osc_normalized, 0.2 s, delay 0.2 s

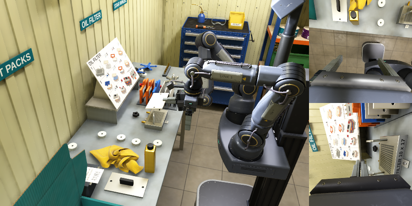R 488 -74 142, 98 -9 -18, -18 0 -98, 3. L 341 280 291, 0 0 -100, -6 -100 0, 110. Base. Camera 337 1165 918, 14 -83 -54, -98 -18 2

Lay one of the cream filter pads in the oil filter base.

[0.000, 0.009, -0.046, -0.003, -0.038, 0.007, 1.00, 0.000, 0.000, 0.000, 0.000, 0.000, 0.000, -1.00, 0.000, 0.000, 0.000]
